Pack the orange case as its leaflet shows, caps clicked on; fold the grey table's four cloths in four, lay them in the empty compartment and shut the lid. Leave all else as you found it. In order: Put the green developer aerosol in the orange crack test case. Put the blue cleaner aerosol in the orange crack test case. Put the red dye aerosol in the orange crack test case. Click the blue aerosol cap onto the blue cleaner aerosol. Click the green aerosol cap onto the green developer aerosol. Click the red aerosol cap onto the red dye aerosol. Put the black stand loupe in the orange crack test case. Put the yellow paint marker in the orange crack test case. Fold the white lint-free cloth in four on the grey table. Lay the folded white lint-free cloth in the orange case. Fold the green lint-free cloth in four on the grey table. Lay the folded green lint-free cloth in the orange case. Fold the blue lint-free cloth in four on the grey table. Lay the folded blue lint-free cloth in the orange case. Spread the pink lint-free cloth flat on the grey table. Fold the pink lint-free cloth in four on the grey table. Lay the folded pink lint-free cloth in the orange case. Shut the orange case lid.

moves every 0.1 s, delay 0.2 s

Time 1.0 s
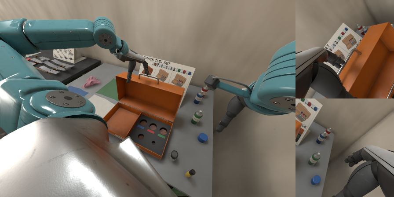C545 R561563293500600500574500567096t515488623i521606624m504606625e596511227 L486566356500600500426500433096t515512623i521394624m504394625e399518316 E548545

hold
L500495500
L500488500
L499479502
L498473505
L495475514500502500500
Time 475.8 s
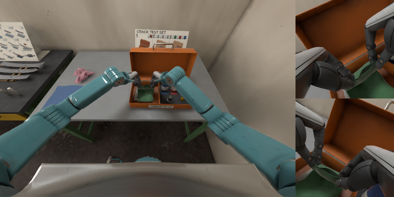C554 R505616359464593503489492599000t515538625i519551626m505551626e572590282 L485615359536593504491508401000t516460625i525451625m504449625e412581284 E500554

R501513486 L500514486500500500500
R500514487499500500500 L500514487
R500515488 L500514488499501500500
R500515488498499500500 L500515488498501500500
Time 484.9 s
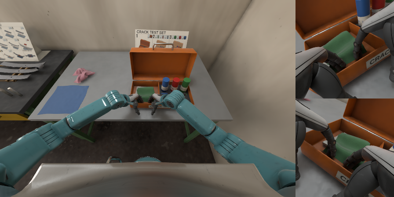C554 R504635332463592485486510598085t515497625i521596626m505597626e578600265 L486635332537592486487490401084t515503624i521403625m504404626e406591271 E500554

Rm498502500
hold
L500501501m500497500
R500501501 L500501502
R500501503m499502500 L500501502
R500501504m499502499 L500501503
R500501504 L500501504
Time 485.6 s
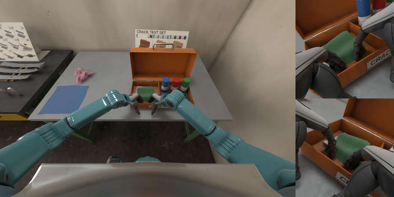C554 R504635333463592486486510598085t515497625i521596626m504597626e578600265 L486635333537592486487490401085t515503624i521403625m504403625e406591271 E500554

R500501504 L500501505
R500501505 L500501505
R500501504 L500501504
R500501503
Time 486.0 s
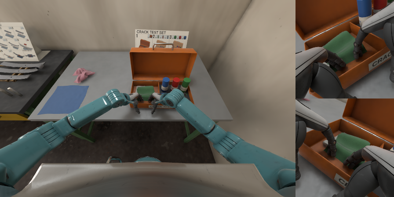C554 R504635334463592485486510598085t515497625i521596626m504598625e577600266 L486635334537592486487490401085t515503624i521403625m504402625e407590272 E500554

L500501501m499499500
Rm500501501 L500501501
hold
hold
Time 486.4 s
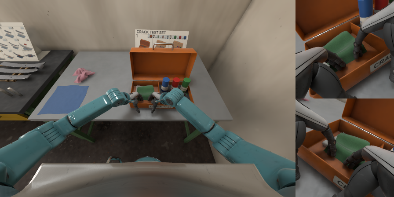C554 R504635335463592485486510598085t515497625i521596626m504597625e577600267 L486635335537592486487490401085t515503624i521403625m504403625e407590272 E500554

R500501500
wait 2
Rm500501500
R500499500 L500499500
R500497500 L500496500
R500493500 L500492500
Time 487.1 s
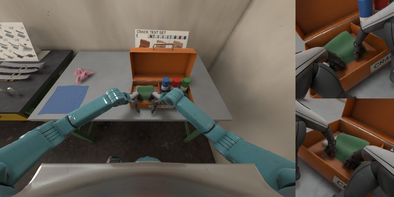C554 R504635335463592485486510599085t515497625i521596626m504597625e577600267 L486635335537592486487490401085t515503624i521403625m504403625e407590272 E500554

R500488499m500499500 L500489499m500501500
R500485498 L500485499m501501500
R500482498 L500482498
R499479497 L500478497
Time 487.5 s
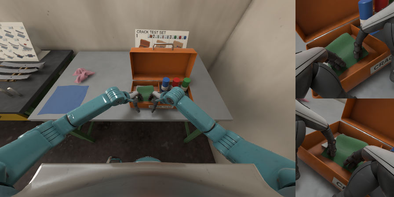C554 R504632335463592485486510598085t515497625i521596626m504598625e577599267 L486633335537592486487490401085t515503624i521403625m503402625e407590272 E500554

R499475495 L500476495
R502474494500500499500t501504500i500496500m500495500 L499474494500500501500t500494500i500506500m500505500e494491507
R505474494500500497500t501510500i500490500m500489500 L497474494500500502500t500488500i500511500m500511500
R511477493501501494500t500510500i500490500m500488500 L493477492501499506500t500488500i500512500m500512500
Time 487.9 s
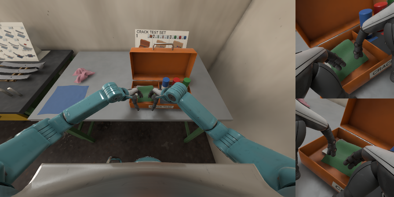C554 R504624333463592485486510598085t515497625i521596626m504597625e577598269 L486624333537592486487490401085t515503624i521403625m504403625e405588274 E500554

R517480491502503489500t500509500i500490500m500488500 L488480491502497511500t500488500i500512500m500512500
R522482490503504486500t500509500i500490500m500489500 L485482490502496514500t500499500i500502500m500504500
R523484490503504485500t500509500i500491500m500495500 L484483490503496515500t500495500i500503500m500501500
R522485490502504485500t500507500i500496500m500496500 L485485490503496515500t500499500i500502500m500502500
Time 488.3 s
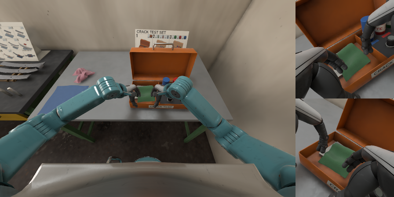C554 R509614330471595488489509599063t515507625i521585626m504584625e579596272 L483614330529595488490491401059t515490624i521417625m504415625e403584277 E500554

R521486490502503486500t500500499i500498499 L486486491502496514500t500496500i500505500m500505500
R518488492502503488500t500506499i500493499m500495499 L488488492501497512500t500496500i500504500
R515491494501502491500t500499500i500499500m500499500 L490491494501498510500m500501500
R509494496501501494500t500507500i500496500m500498500 L493494496501499506500t501489499i500507499m500503499
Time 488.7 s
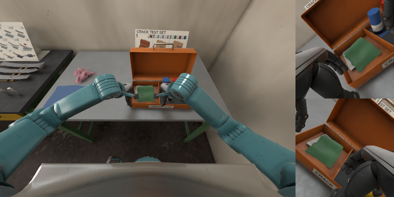C554 R519607326491599493496506600047t515515625i521577626m504577625e582593275 L475607326510599494498494400052t515487624i521420625m504419625e404580281 E500554

R504497498t500499500i500503500m500502500 Lt500499500i500501500m500501500
L500499500500500501500t500493499i500505499m500504499
Rt500498500 L500500500t500504500i500497500m500501500
Lt500503500
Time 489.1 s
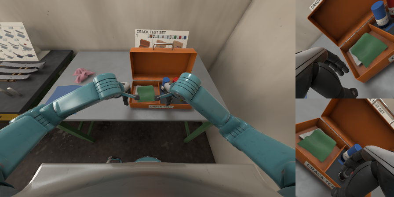C554 R524604325500600495499505600041t515519624i521574625m504575625e582591277 L472604324501600495501495400040t516479624i521426625m504422625e405579283 E500554

hold
hold
hold
R499501500
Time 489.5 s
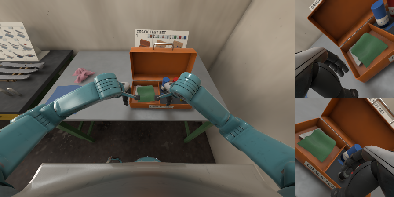C554 R524604325500600495499505600045t515517624i521577625m504577625e582591277 L472604324500600495501495400044t515483624i521423625m504424625e405578283 E500554

hold
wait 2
B500502500
B500507500
B501514500
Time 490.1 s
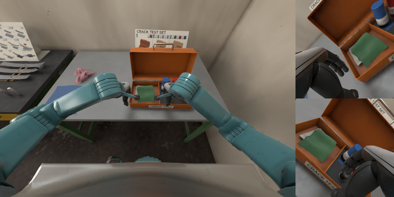C554 R523605325500600495499505600045t515517624i521577625m504577625e582591277 L472604324500600495501495400044t515483624i521423625m504424625e405578283 E500554

B502522500
B502529500
B502536500
B503542500
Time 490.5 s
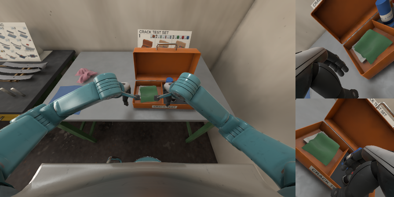C554 R523605325500600495499505600045t515517624i521577625m504577625e584591277 L472604324500600495501495400044t515483624i521423625m504424625e406578283 E500554

B503548500
R499500501 B503553500
B504558500
B504562500
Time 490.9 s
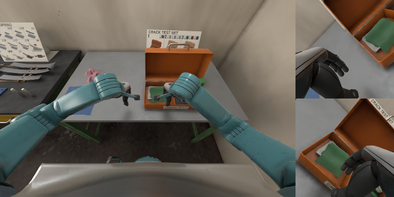C554 R523605325500600495499505600045t515517624i521577625m504577625e585591276 L472604324500600495501495400044t515483624i521423625m504424625e408578283 E500554

B504565501
B504567501
B505569500
B505570500
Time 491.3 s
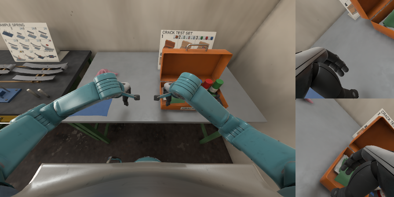C554 R523605325500600495499505600045t515517624i521577625m504577625e586591276 L472604324500600495501495400044t515483624i521423625m504424625e409578283 E500554

B505570500
B505569500
B504568500
B504566500
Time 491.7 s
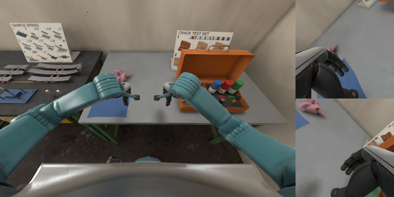C554 R523605325500600495499505600045t515517624i521577625m504577625e586591277 L472604324500600495501495400044t515483624i521423625m504424625e409578283 E500554

B504563500
B504559500
B504555500
B503550501
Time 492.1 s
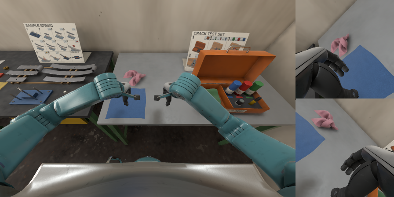C554 R523605325500600495499505600045t515517624i521577625m504577625e586591277 L472604324500600495501495400044t515483624i521423625m504424625e409578283 E500554

B503545501
B502538500
B502531500
B502525500
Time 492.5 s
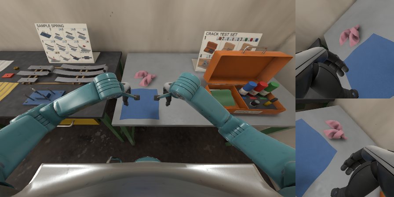C554 R523605325500600495499505600045t515517624i521577625m504577625e585591277 L472604324500600495501495400044t515483624i521423625m504424625e407578283 E500554

B501518500
B501510500
hold
L502500500
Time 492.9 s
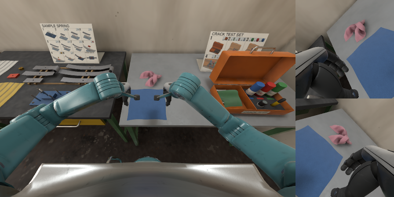C554 R523605325500600495499505600045t515517624i521577625m504577625e583591277 L472604324500600495501495400044t515483624i521423625m504424625e406578283 E500554

hold
hold
hold
hold
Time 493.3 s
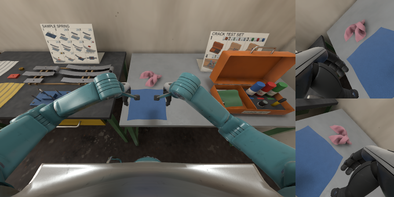C554 R523605325500600495499505600045t515517624i521577625m504577625e582591277 L472604324500600495501495400044t515483624i521423625m504424625e405579283 E500554

R500506497 L500506497
R500513494 L500513494
R500520491 L500520491
R500525490 L500525489
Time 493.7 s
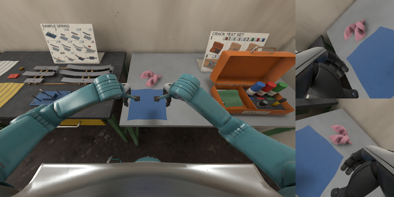C554 R523606324500600495499505600045t515517624i521577625m504577625e582591276 L472606324500600495501495400044t515483624i521423625m504424625e405579283 E500554

R500529487 L499529488
R500531486 L499532487
R500532486 L500533486
R500532487 L500532486
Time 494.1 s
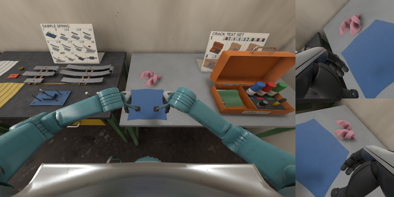C554 R523617319500600495499505600045t515517624i521577625m504577625e585595270 L472617319500600495501495400044t515483624i521423625m504424625e403583277 E500554

R500529489 L500529488e496507488
R500525492 L500525492
R500520495 L500520496
R500516498e503501496 L500516497
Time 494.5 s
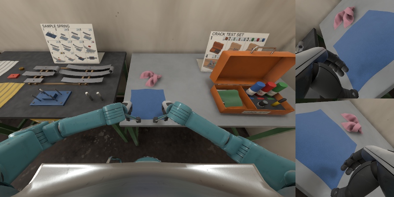C554 R523630314500600495499505600045t515517624i521577625m504577625e588598261 L472630314500600495501495400044t515483624i521423625m504424625e402588271 E500554

R500513499e502500498 L499513499
R500512500 L500512499
R500510499 L500509500
R500507500 L500507500
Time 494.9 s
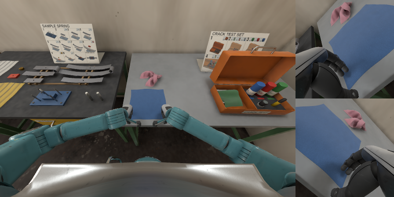C554 R523636313500600495499505600045t515517624i521577625m504577625e589599259 L472636313500600495501495400044t515483624i521423625m504424625e401589268 E500554

hold
R500501500
Li500500501
Lm500499501
hold
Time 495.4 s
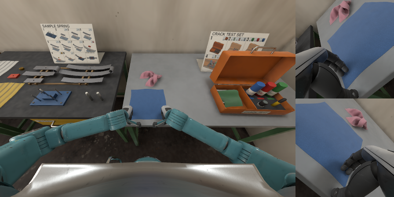C554 R523639313500600495499505600045t515517624i521576625m504577625e589600258 L472639313500600495501495400044t515483624i521424625m504424625e402590267 E500554

R500501498i500501501m500500501 L500502498i501499500
R500501496 L500502495
R500501492 L500502491
R500502488 L500502488m499500500
R500502485 L500502486
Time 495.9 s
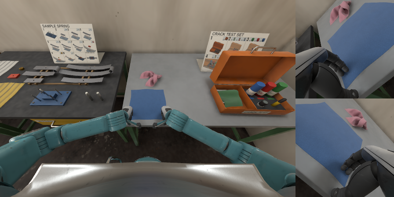C554 R523638312500600496499504600045t515517624i521578626m504577626e589600257 L472639312500600496501496400045t515483624i521423625m505423625e401590267 E500554

R500502484i500499499 L500502484
R500502483 L499502483
R500502483 L499502482
R500502483 L499502483i500501500e498501495
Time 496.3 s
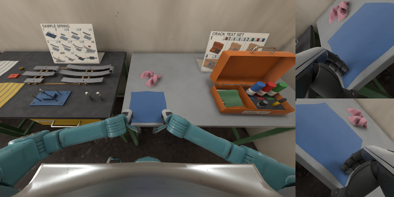C554 R523639306500600496499504600045t515517624i521577625m504577626e590600254 L472639306500600496501496400045t515483624i521423625m504423625e401591265 E500554

R500501484m501501500 L500501484e498500496
R500501487 L500501487
R500501490 L500502489
R500500493 L500500493
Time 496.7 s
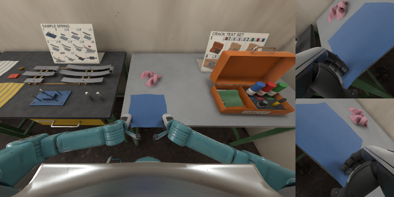C554 R523639300500600496499504600045t515517624i521577625m504577625e591601250 L472639300500600496501496400045t515483624i521423625m504423625e400592262 E500554

R500497497 L499497496
R500496499501500500500t500495500i500506500m499506500 L500496499501500500500t500506500i500494500m500494500
R500497499504500500500m499505500 L500498499504500500500
R500500498508501500500e505499495 L500501498508500500500
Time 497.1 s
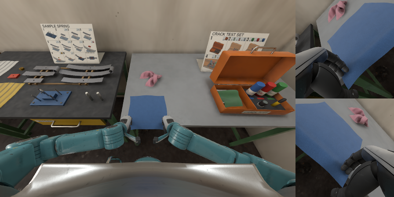C554 R523638297500600495499505600046t515517624i521577625m505578625e591601248 L472638297500600495501495400045t515483624i521423625m504423625e399592261 E500554

R500502497512501500500 L500502497512500500500
R500503497515500500500t500499500 L500503497515500500500
R500504497516500500500 L500504497516500500500
R500505497516500500500 L500504497516500500500
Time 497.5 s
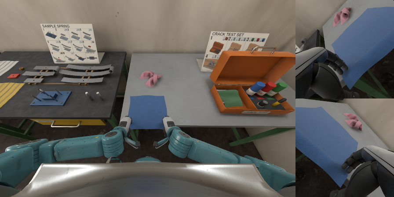C554 R523638297500600509500491600055t515512624i521582625m504582625e593601246 L472638297500600509501509400056t515489624i521418625m504417625e399593258 E500554

R500505498516500500500 L500505497516500500500e501504491
R500505498516500500500 L500505498516500500500
R500505498516500500500 L500505499516500500500
R500505498516499500500 L500505499516500500500
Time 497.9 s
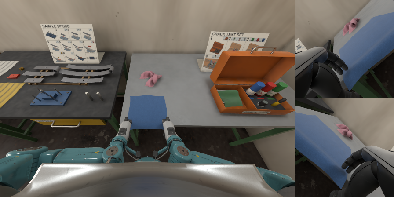C554 R523640297500595532500468595056t515512624i521582625m504582625e595601239 L472640296500595532501532405056t515489624i521418625m504417625e399595253 E500554

R500505499516499500500 L500506499516500500500
R500506500516500500500 L500506499516500500500
R499506501516500500500e495503498 L500506500516500500500
R500506501516500500500e494503500 L500506501516500500500
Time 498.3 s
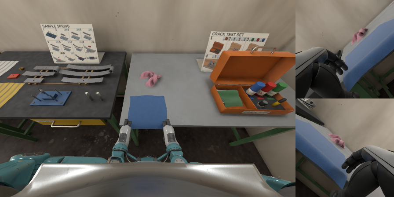C554 R523641297500585553499447585056t515512624i521582625m504582625e595601235 L472642297500585553501553415056t515489624i521418625m504417625e400598249 E500554

R500506502516500500500e492504500 L500506502516500500500
R500506502516500500500e490505500 L500506502516500500500
R500506502516500500500e489505502 L500505502516500500500
R500505503516500501500 L500505503516500500500
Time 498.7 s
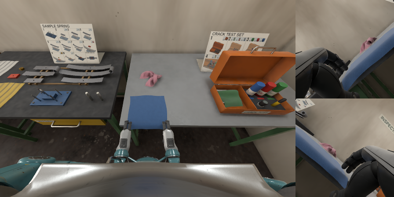C554 R523643298500570571499429570056t515512624i521582625m504582625e592603234 L472643298500570572501572430056t515489624i521418625m504417625e404600247 E500554

R500505503516500500500 L500506503515500500500
R500505503515500500500 L500506503515500501500
R500505503514500500500 L500505503515500500500
R500505503513500500500 L500504503513500500500
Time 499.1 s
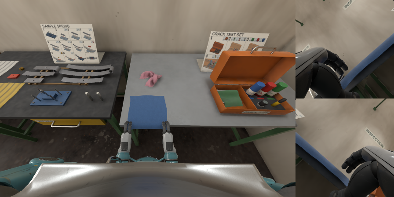C554 R523645300499551586499414551056t515512624i521582625m504582625e587605235 L472645300500551586500586449056t515489624i521418625m504417625e409603246 E500554

R500504503510500500500 L500503503510500500500
R500502502507500500500 L500502502506499500500
L500501501503499500500
hold
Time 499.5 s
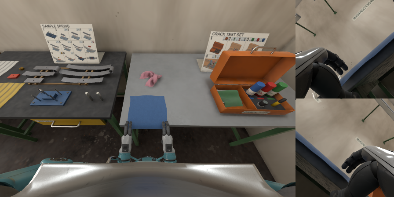C554 R523646302499536593500407536056t515512624i521582625m504582625e580607237 L472646301500535594500594465056t515489624i521418625m504417625e416606246 E500554

hold
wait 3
R501500500
hold
hold
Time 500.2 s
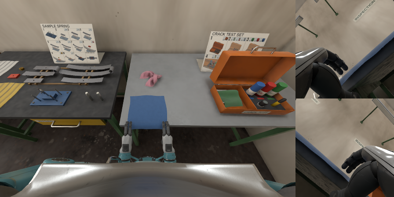C554 R523646302499534594500406534056t515512624i521582625m504582625e579608237 L472646301499534594500594466056t515489624i521418625m504417625e418606246 E500554

hold
R500497501t500502500i500499500m500499500 L500497501t500497500i500501500
R500495502t500508499i500495500m500497499 L500494502t500492500i500504500m500502500
R500494501t500505500m500495500 L500494501t500497500i500502500
R500495500t500502500i500498500m500499500 L500495499t500495500i500505500m500505500
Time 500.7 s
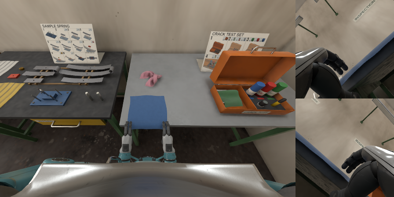C554 R524646302499534594500406534055t515512624i521582625m504582625e580608237 L472646301499534594500594466056t515488624i521418625m504417625e417606246 E500554

R500496499t501507500i500495500m500497500 L500496499i500505500m500505500
R500496499t500504500m500496500 L500496499t500496500i500505500m500505500
R500496499m500495500 L500496499t500497500i500505500m500505500
R500496499t500503500i500496500m500495500 L500496499t500497500i500505500m500505500
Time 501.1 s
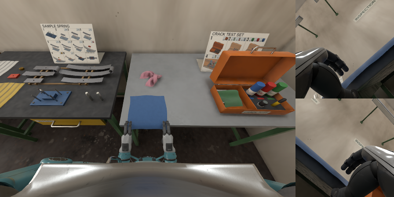C554 R524643302499534594500406534046t515518624i521578625m504579625e581607237 L472643302499534594500594466045t515482624i521423625m504422625e416606246 E500554

R500496498t500503500i500496500m500495500 L500496498t500497500i500505500m500505500
R500497498t500503500i500496500m500495500 L500497498t500497500i500505500m500505500
R500497498t500503500i500496500m500495500 L500497498t500497500i500505500m500505500
R500497498t500503500i500496500m500495500 L500497498t500496500i500505500m500505500e497500495
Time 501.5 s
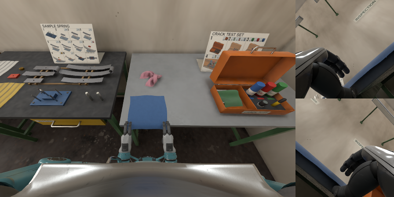C554 R524642301499534594500406534034t515523624i521572625m504572625e582607237 L472642301499534594500594466035t515479624i521429625m504428625e415605246 E500554

R500498497t500503500i500496500m500495500 L500497497t500496500i500504500m500505500e497500494
R500498497t500504500i500496500m500495500 L500498497t500496500i500505500m500505500
R500498497i500496500m500495500 L500498497t500496500m500505500
R500498498t500504500i500496500m500495500 Lt500496500i500506500m500505500
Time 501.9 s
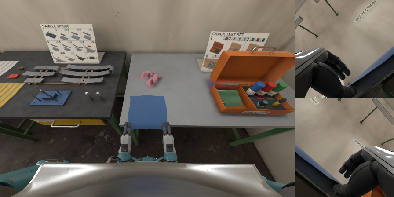C554 R524641300499534594500406534026t516526624i521567625m504566625e583607236 L472640300499534594500594466025t515475624i521435626m504434625e414605244 E500554

R500499498t499504500i500496500m500495500 L500499498t500496500i500506500m500505500
R500499498t499504500i500496500m500495500 L500499497t500496500i500506500m500506500
R500500498t500504500i500496500m500495500 L500500497t499496500i500506500m500506500
R500500498t500504500i500496500m500495500 L500501498t499496500i500506500m500506500
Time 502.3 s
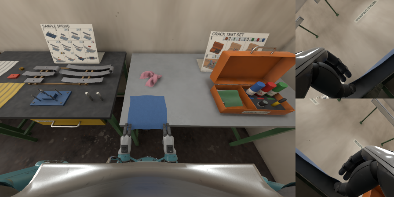C554 R524640299499534594500406534016t515530624i521562625m504560625e584606236 L472640299499534594500594466015t516470624i521441626m504440626e413605244 E500554

R500501498t500504500i500496500m500495500 L500501499t500495500i500506499m500506499
R500501498t500504500i500496500m500495500 L500501499t500495500i500507499m500506500
R500501499t500504500i500495500m500495500 Lt500495500m500506500
R500501500t500505500i500495500m500495500 Lt500495500
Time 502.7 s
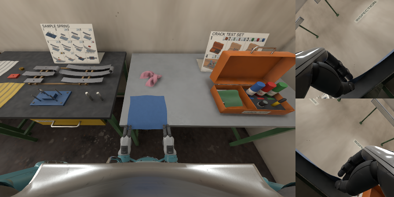C554 R524640298499534594500406534006t515535624i521557625m504554625e584606235 L472640298499534594500594466002t515465624i521448626m504447625e413605243 E500554

Rt500505500i500495500m500495500 Lt500494499
Rt500505500i500495499 Lt500493499
Rt500506500i500494499 Li499501499
Rt500508499 Lt501489497i499506498m501504498
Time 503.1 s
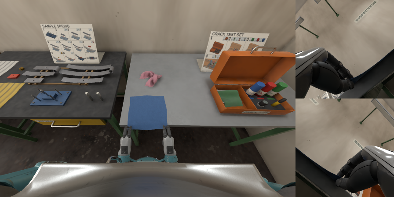C554 R524640298499534594500406534000t515539625i521553626m504548626e583607235 L472640298499534594500594466000t515463625i522450625m504452626e413605243 E500554

Rt500509497i499493498m500497498 Lt502482493i498512495m501507496
Rt501517493i498488495m501494496 Lt503478491i498515494m501508495
Rt502523490i498484493m501492495
hold
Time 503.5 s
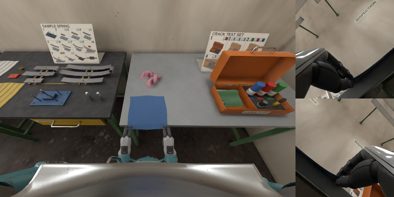C554 R524640298499534594500406534000t515540626i522552626m504547626e583607235 L472640298499534594500594466000t515461625i521451625m504452626e413605243 E500554

Lt502479491
Ri493490496
hold
Ri494488495
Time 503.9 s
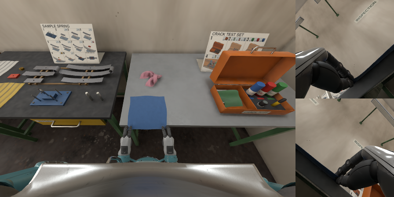C554 R524640298499534594500406534000t517543624i526548625m504545625e583607235 L472640298499534594500594466000t515459625i523452625m504453625e413605243 E500554

Ri497486494m501495497
hold
hold
hold
